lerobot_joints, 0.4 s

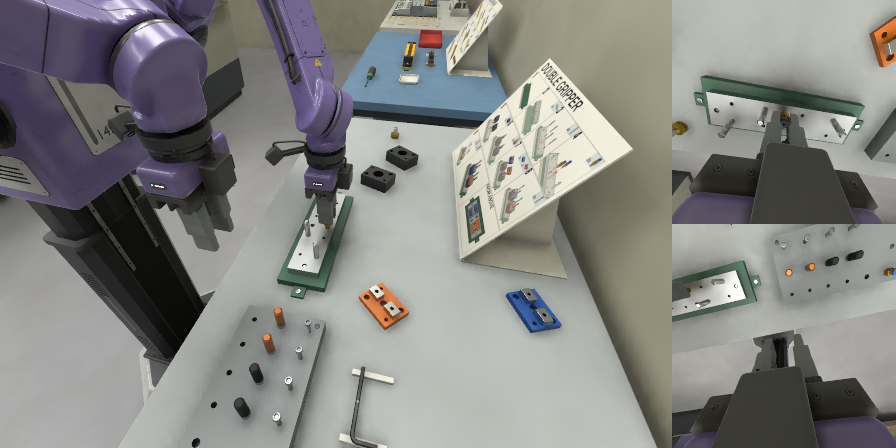R joints 158 35 33 131 -30 -70 75, 369 -166 183, 0 0 -100, 0 -100 0, 27. L joints 137 -10 28 99 -8 -46 56, 463 33 67, 0 0 -100, 3 -100 0, 12. Torso joints 771. Base. Camera 606 -409 471, -20 71 -68, 96 27 0
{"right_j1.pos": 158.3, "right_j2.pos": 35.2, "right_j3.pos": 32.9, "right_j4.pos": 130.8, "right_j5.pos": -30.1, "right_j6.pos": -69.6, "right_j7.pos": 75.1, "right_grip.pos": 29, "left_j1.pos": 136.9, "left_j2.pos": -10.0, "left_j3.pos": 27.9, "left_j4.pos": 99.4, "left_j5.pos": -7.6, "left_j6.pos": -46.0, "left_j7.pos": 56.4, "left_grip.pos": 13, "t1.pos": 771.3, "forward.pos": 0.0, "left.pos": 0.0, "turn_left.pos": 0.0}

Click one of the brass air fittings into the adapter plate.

{"right_j1.pos": 158.3, "right_j2.pos": 35.2, "right_j3.pos": 32.9, "right_j4.pos": 130.8, "right_j5.pos": -30.1, "right_j6.pos": -69.6, "right_j7.pos": 75.1, "right_grip.pos": 29, "left_j1.pos": 136.1, "left_j2.pos": -10.5, "left_j3.pos": 27.5, "left_j4.pos": 99.2, "left_j5.pos": -8.0, "left_j6.pos": -45.2, "left_j7.pos": 56.2, "left_grip.pos": 0, "t1.pos": 771.3, "forward.pos": 0.0, "left.pos": 0.0, "turn_left.pos": 0.0}
